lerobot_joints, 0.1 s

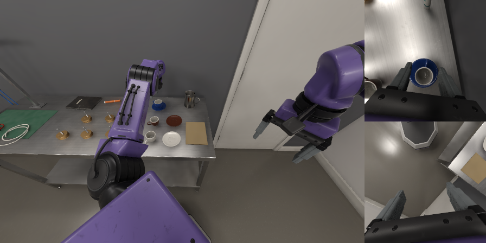R joints 147 10 61 89 116 100 -151, 424 11 324, 0 0 -100, 0 100 0, 94. L joints 121 36 -31 46 12 -73 -88, 467 733 121, -13 31 -94, 92 38 0, 60. Torso joints 747. Camera 106 59 614, 48 50 -73, 72 -69 0
{"right_j1.pos": 147.1, "right_j2.pos": 9.8, "right_j3.pos": 60.8, "right_j4.pos": 88.6, "right_j5.pos": 116.0, "right_j6.pos": 99.9, "right_j7.pos": -151.2, "right_grip.pos": 100, "left_j1.pos": 121.1, "left_j2.pos": 35.6, "left_j3.pos": -31.4, "left_j4.pos": 46.3, "left_j5.pos": 12.0, "left_j6.pos": -72.7, "left_j7.pos": -88.3, "left_grip.pos": 64, "t1.pos": 747.4}

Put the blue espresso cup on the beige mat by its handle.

{"right_j1.pos": 147.1, "right_j2.pos": 9.7, "right_j3.pos": 60.7, "right_j4.pos": 88.6, "right_j5.pos": 116.0, "right_j6.pos": 99.9, "right_j7.pos": -151.2, "right_grip.pos": 100, "left_j1.pos": 120.4, "left_j2.pos": 35.7, "left_j3.pos": -31.1, "left_j4.pos": 46.6, "left_j5.pos": 11.3, "left_j6.pos": -70.9, "left_j7.pos": -89.6, "left_grip.pos": 64, "t1.pos": 747.5}
